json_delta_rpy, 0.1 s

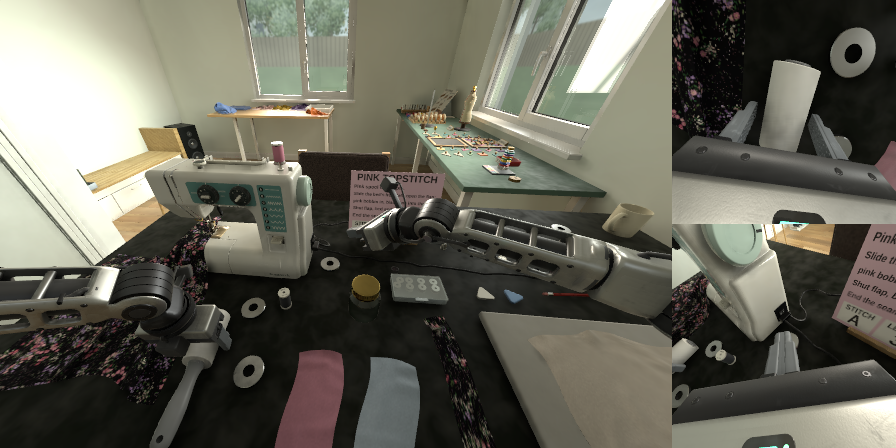R 564 11 156, 52 66 -54, 79 -62 0, 0. L 336 294 25, 17 3 -99, 12 -99 0, 72. Base. Head 6 34. Camera 128 9 479, 82 8 -57, 10 -99 0

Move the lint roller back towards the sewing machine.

{"right": {"position": {"x": -3.1, "y": -1.5, "z": -0.7}, "grip": 0.36}, "left": {"grip": 0.44}}
